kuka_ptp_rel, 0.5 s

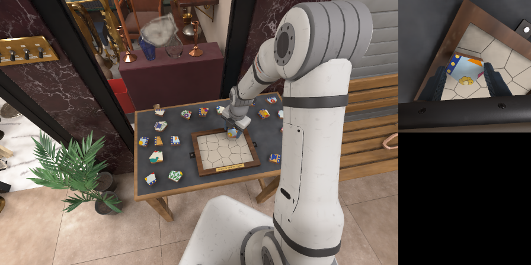R joints -32 37 116 -1 27 51, 463 251 54, 1 0 -100, -30 -95 0, 55. Torso joints 501. Base. Head 26 57. Camera -13 181 739, 49 24 -84, 44 -90 0

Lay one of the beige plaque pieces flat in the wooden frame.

PTP_REL {A1 0.03, A2 1.60, A3 -0.21, A4 -0.04, A5 -1.40, A6 0.01}
GRIP(49.4)
